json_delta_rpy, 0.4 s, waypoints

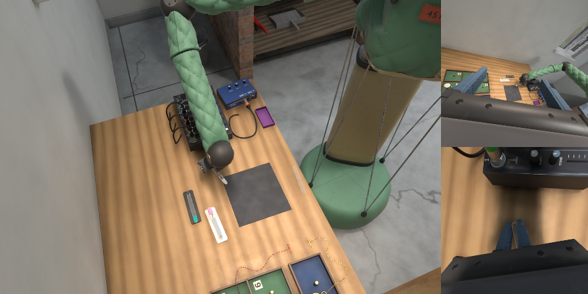R 445 -628 835, -29 -35 -89, -78 63 0, 12. L 738 -24 1432, 7 -94 -32, -94 -17 29, 110. Camera 1013 -342 1896, -51 -21 -83, -27 96 -8

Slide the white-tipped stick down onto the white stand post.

{"right": {"position": {"x": 8.8, "y": 3.7, "z": 66.8}, "rotation": {"roll": 0.3, "pitch": -0.2, "yaw": -0.1}, "grip": 0.07}, "left": {"position": {"x": 0.2, "y": -1.1, "z": 0.0}, "rotation": {"roll": 0.0, "pitch": -0.1, "yaw": 0.0}}}
